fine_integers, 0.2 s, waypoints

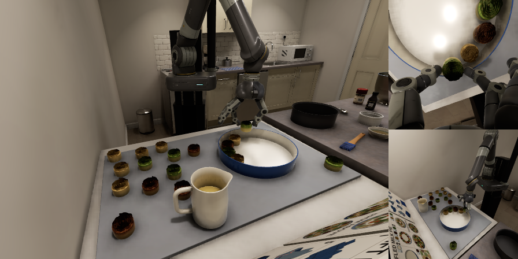R 431 309 113, 6 -3 -100, -5 -100 3, 47, tips 0 -37 175, 30 113 165, 0 33 178, -30 113 166. Base. Camera 1183 153 435, -90 -9 -43, -8 100 -4
43140,30937,11270,31113,-759,923,4677,0,-3665,17548,3034,11268,16545,0,3342,17788,-3034,11259,16607,0,0,0

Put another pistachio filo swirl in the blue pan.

42977,30902,11108,31065,-721,850,3170,0,-3538,17500,3034,11263,16620,0,3071,17803,-3034,11264,16600,6,0,3
